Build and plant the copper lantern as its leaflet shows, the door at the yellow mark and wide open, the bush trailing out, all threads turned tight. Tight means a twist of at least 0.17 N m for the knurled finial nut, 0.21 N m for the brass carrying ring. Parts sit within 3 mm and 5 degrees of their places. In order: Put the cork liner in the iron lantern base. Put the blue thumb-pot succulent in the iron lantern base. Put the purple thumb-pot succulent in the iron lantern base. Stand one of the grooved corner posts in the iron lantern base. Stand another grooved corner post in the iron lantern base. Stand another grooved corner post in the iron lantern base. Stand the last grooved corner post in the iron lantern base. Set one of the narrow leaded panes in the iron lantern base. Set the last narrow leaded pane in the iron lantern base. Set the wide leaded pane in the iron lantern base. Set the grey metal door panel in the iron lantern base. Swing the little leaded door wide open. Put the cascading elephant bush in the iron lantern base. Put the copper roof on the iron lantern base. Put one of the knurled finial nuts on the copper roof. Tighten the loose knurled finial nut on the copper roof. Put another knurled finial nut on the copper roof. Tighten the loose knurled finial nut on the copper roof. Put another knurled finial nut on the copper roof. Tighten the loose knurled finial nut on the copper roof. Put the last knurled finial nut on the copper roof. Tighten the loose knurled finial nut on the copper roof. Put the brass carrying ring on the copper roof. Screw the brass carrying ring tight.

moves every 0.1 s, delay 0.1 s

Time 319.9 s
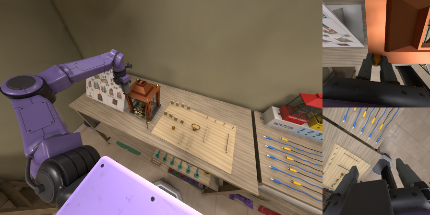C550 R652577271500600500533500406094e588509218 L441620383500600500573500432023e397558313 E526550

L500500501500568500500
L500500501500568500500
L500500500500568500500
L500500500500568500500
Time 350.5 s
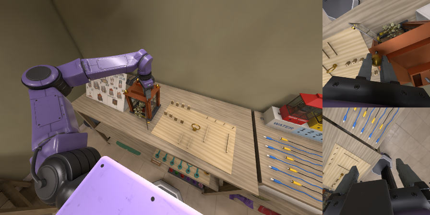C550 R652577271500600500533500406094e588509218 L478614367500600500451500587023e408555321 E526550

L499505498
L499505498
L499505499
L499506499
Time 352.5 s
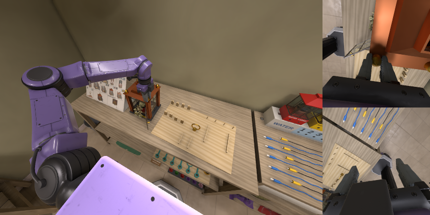C550 R652577271500600500533500406094e588509218 L477620366500600500555500584023e408555321 E526550

L500502500500554500500e500501500
L500502500500539500500
L500502500500528500500
L500502500500524500500
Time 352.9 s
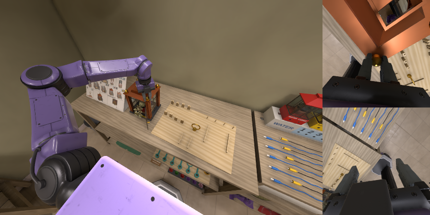C550 R652576271500600500533500406094e588509218 L477620366500600500595500530023e408554320 E526550

L500502500500523500500
L500502500500526500500
L500502500500539500500
L500502500500554500500
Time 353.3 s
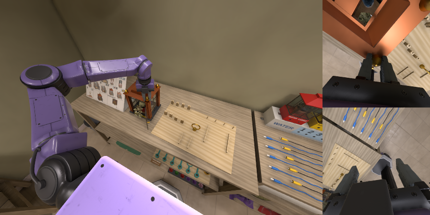C550 R652576271500600500533500406094e588509218 L477620366500600500600500501023e408554320 E526550

L500502500500565500500
L500502500500569500500
L500502500500570500500
L500502500500567500500
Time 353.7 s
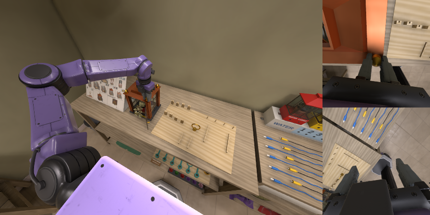C550 R652576271500600500533500406094e588509218 L477620366500600500576500435023e409553320 E526550

L500502500500554500500
L500502500500539500500
L500502500500528500500
L500502500500524500500
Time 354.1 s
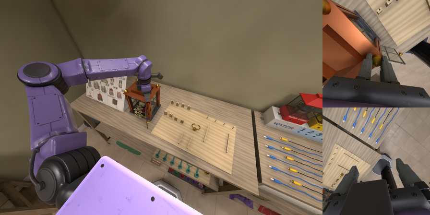C550 R652576271500600500533500406094e588509218 L477620366500600500517500401023e409552320 E526550

L500502500500524500500
L500502500500526500500
L500502500500539500500
L500502500500554500500
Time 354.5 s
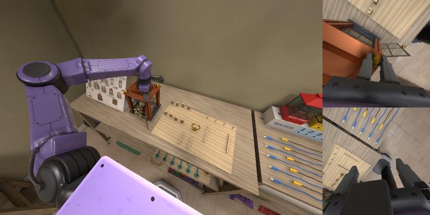C550 R652576271500600500533500406094e588509218 L477620366500600500487500401023e409551320 E526550

L500502500500565500500
L500502500500569500500
L500502500500570500500
L500502500500570500500
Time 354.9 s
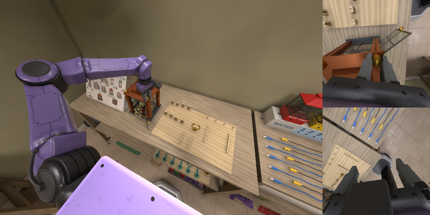C550 R652576271500600500533500406094e588509218 L477620366500600500425500434023e409550320 E526550

L500502500500570500500
L500502500500566500500
L500502500500546500500
L500502500500523500500
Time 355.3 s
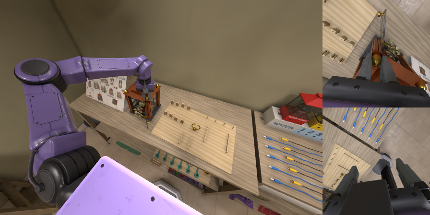C550 R652576271500600500533500406094e588509218 L477620366500600500401500512023e410549319 E526550

hold
hold
hold
L500501500500476500510
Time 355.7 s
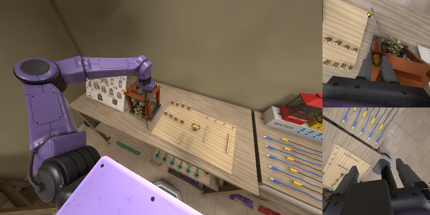C550 R652576271500600500533500406094e588509218 L477620366500600500405500532023e410549319 E526550

L500500499500451500507
L500498500500433500500
L500497500500429499500
L500496500500429499500e497505501
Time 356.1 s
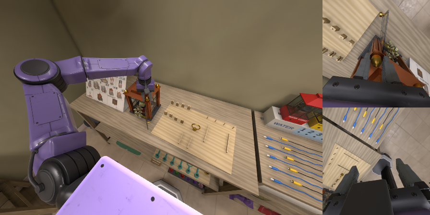C550 R652576271500600500533500406094e588509218 L477620366500600500401500486030e410549319 E526550

L500495499500429500500e496505500
L500495499500428500500
L500496500500428500500
L500498500500428500500
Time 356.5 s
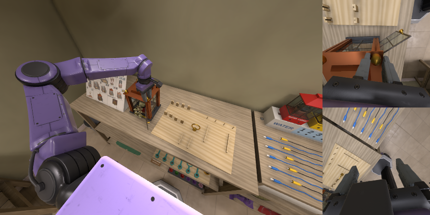C550 R652576271501600500533500406094e588509218 L477619366500600500448500415030e409551319 E526550

L500499500500428500500
L500499500500428500500
L500499500500429500500
L500499500500429500500
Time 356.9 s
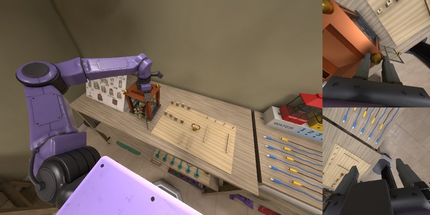C550 R652576271500600500533500406094e588509218 L477618366500600500534500406030e409551320 E526550

L500500500500429500500
L500500500500428500500
L500500500500428500500
L500500500500428500500
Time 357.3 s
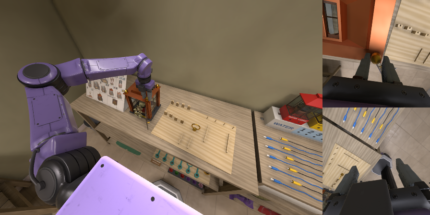C550 R652576271500600500533500406094e588509218 L477618366500600500594500466030e408552320 E526550

L500499500500431500500
L500500500500445500500
L500500499500460500500
L500500499500472500500
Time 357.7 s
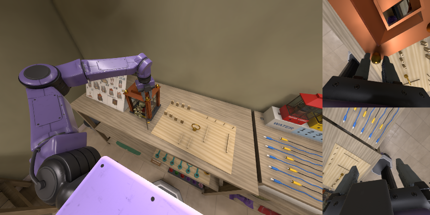C550 R652576271500600500533500406094e588509218 L477618366500600500588500547030e408553320 E526550

L500500500500476500500
L500500500500477500500
L499500500500474500500
L499499500500460500500
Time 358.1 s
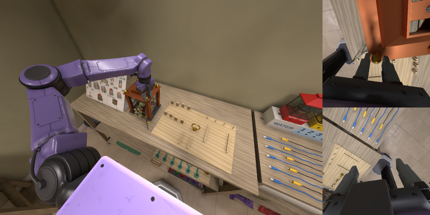C550 R652576271500600500533500406094e588509218 L477618366500600500568500573030e408554320 E526550

L500500500500444500500
L500501500500433500500
L500503500500429500500
L500505500500429500500e499509502
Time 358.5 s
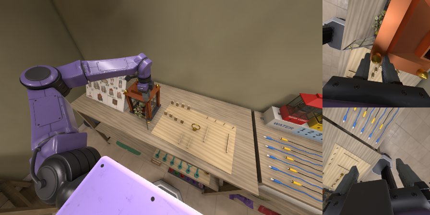C550 R652576271500600500533500406094e588509218 L477618366500600500514500599030e407555320 E526550

L500507500500432500500
L500505500500453500500
L500502500500476500500
hold
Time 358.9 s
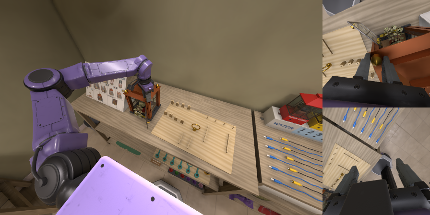C550 R652576271500600500533500406094e588509218 L477620366500600500439500579030e407557321 E526550

hold
hold
L500500500500525500470
L500500500500550500500
